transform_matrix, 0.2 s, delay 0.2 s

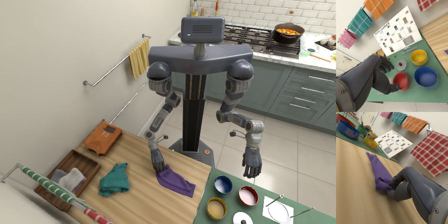R 361 -208 806, 42 18 -89, 81 36 45, 4, tips 15 33 125, 24 50 126, 4 52 126, -13 48 122, -28 49 110. L 429 253 1003, 18 -2 -98, -98 8 -18, 47, tips 15 -16 125, 21 -78 125, 4 -78 125, -13 -78 122, -28 -80 109. Base. Camera 819 -77 1899, -66 -9 -75, -7 100 -6
right matrix: -0.406 0.814 0.415 0.361 0.914 0.362 0.185 -0.208 0.000 0.455 -0.891 0.806; gripper: 0.004; thumb: 0.015 0.033 0.125; index: 0.024 0.050 0.126; middle: 0.004 0.052 0.126; ring: -0.013 0.048 0.122; little: -0.028 0.049 0.110
left matrix: -0.081 -0.980 0.181 0.429 -0.997 0.079 -0.021 0.253 0.007 -0.182 -0.983 1.003; gripper: 0.047; thumb: 0.015 -0.016 0.125; index: 0.021 -0.078 0.125; middle: 0.004 -0.078 0.125; ring: -0.013 -0.078 0.122; little: -0.028 -0.080 0.109
base: 0.000 0.000 0.000

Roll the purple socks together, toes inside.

right matrix: -0.408 0.814 0.414 0.363 0.913 0.363 0.186 -0.206 0.001 0.454 -0.891 0.803; gripper: 0.000; thumb: 0.017 0.055 0.117; index: 0.020 0.038 0.121; middle: 0.004 0.046 0.123; ring: -0.013 0.047 0.121; little: -0.028 0.048 0.110
left thumb: 0.015 -0.015 0.124; ring: -0.012 -0.078 0.121
